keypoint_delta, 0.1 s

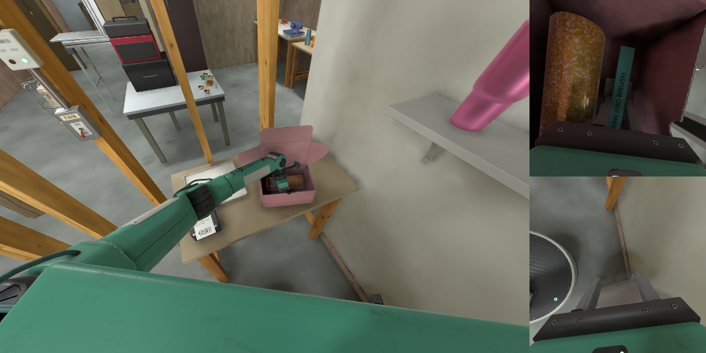R 396 797 26, 24 91 34, 87 -36 35, 62. L 103 736 505, 27 94 -19, 11 -23 -97, 23. Base. Head 7 50. Camera 1590, 0 76 64, 100 0 0

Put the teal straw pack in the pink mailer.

R500500500500500500500500500 L500500500499500505500498496 B500500500
